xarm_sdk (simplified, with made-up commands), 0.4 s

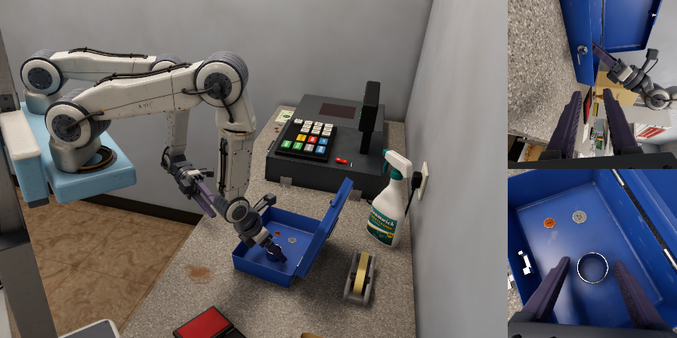R 671 -398 937, 57 2 -82, 3 -100 0, 63. L 592 -204 985, 5 -98 -17, 14 -16 98, 30. Camera 124 -1077 1677, 49 72 -49, 84 -55 4
right.set_servo_cartesian([671.4, -398.1, 936.7, -179.8, -35.0, 1.5])
right.set_gripper_position(668)
left.set_servo_cartesian([592.0, -204.0, 984.7, 99.8, 7.4, 4.2])
left.set_gripper_position(318)

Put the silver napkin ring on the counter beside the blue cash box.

right.set_servo_cartesian([671.5, -398.3, 936.4, -180.1, -35.2, 1.7])
right.set_gripper_position(26)
left.set_servo_cartesian([592.1, -204.0, 984.6, 99.8, 7.4, 4.1])
